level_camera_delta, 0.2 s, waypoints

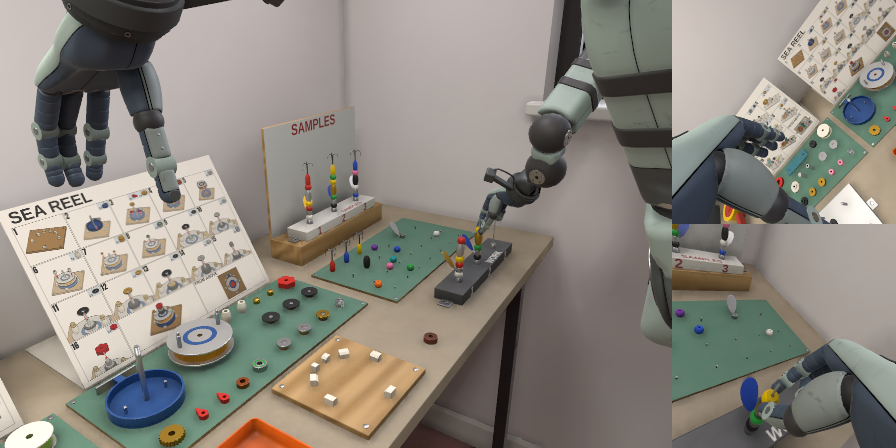R 297 404 1008, -42 90 4, 9 -1 100, 5, tips 13 26 105, 13 52 106, 5 36 57, -8 35 50. L -152 96 349, 1 100 -1, 81 -1 -59, 81, tips 13 10 103, 18 -89 104, 3 -89 105, -11 -90 102. Base. Camera 1294, -1 36 93, 100 3 0

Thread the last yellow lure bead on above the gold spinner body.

R499494499500500500501t500500500i500500500m500500500r500500499 L500500500 B500500500
